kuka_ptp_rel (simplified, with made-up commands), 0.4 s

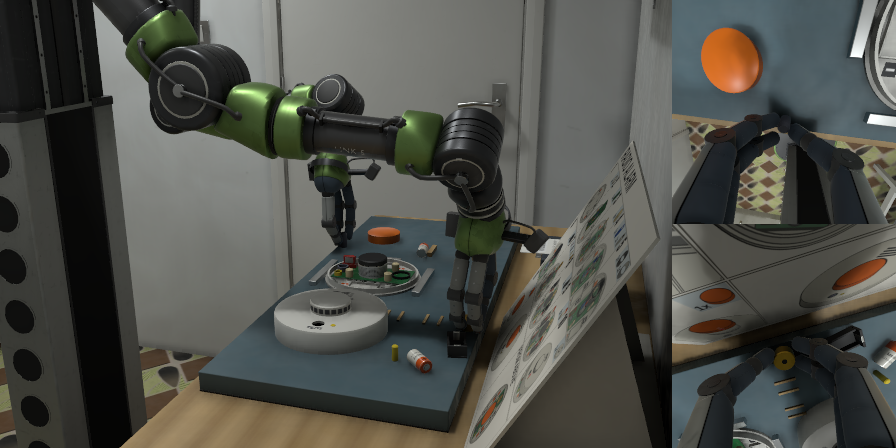R joints -2 35 50 36 -79 98, 667 -145 46, -4 -7 -100, -18 -98 8, 20, tips 0 -19 146, 12 17 147, -12 19 147. L joints -7 -14 114 33 -91 99, 382 136 51, 6 10 -99, 0 -99 -10, 8, tips 0 13 146, 12 -13 147, -12 -11 147. Torso joints 761. Base. Camera 798 -1022 431, -33 90 -28, 94 33 -3

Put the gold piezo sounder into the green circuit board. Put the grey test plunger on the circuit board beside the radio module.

R: GRIP(1.2)
R: SET_thumb({thumb_x 0.0, thumb_y 3.5, thumb_z -2.6})
R: SET_index({index_x 0.0, index_y -1.2, index_z -2.2})
R: SET_middle({middle_x 0.0, middle_y -1.6, middle_z -2.5})
L: GRIP(1.7)
L: SET_thumb({thumb_x 0.0, thumb_y -1.5, thumb_z -1.5})
L: SET_index({index_x 0.0, index_y 0.6, index_z -0.3})
L: SET_middle({middle_x 0.0, middle_y 1.6, middle_z -0.9})
